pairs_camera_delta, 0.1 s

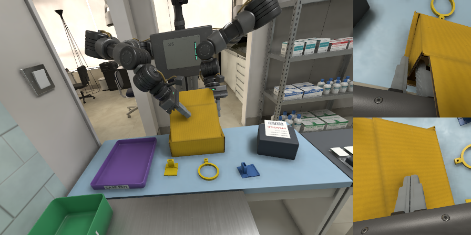R 43 -13 626, 69 58 44, -1 61 -80, 0. L 170 -13 682, 10 99 -6, -99 11 7, 14. Base. Camera 464, -14 -86 -49

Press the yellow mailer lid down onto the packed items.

R: position x=+0 y=+1 z=+1 rotation rx=+0.1 ry=+0.0 rz=+0.2 grip=+5 | L: position x=-1 y=-23 z=+7 | base forward=+0 left=+0 turn_left=+0.0
